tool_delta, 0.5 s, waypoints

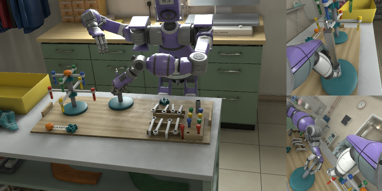R -266 630 1679, 14 93 -35, 35 -38 -86, 45, tips 15 17 124, 21 77 125, 4 77 125, -12 77 122. L -201 839 1599, -14 91 38, 93 -2 38, 24, tips 15 -26 125, 24 -65 126, 6 -65 126, -11 -43 56. Base. Camera 934, -4 48 88, 100 9 0

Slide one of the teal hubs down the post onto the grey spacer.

R500500500500500500501t500500500i500500500m500500500r500500500 L503501470501503496527t500513500i500486500m501486500r501503510 B500500500
